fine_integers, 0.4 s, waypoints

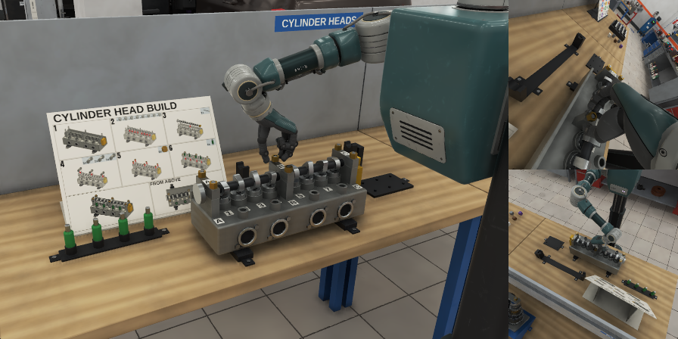R 510 50 174, 1 1 -100, 2 -100 -1, 30, tips 15 25 124, 24 69 125, 6 69 125, -10 41 66, -22 39 59. Base. Camera -424 635 640, 79 -45 -42, -48 -88 3
51022,4982,17436,-31312,-334,-194,2961,1522,2454,12429,2361,6944,12517,602,6886,12482,-975,4076,6625,-2152,3859,5950,0,0,0

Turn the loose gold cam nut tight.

50927,4774,17468,-27941,-14140,-113,2993,1538,2481,12446,2366,6951,12522,605,6898,12487,-978,4070,6569,-2122,3868,5896,17,-3,-2
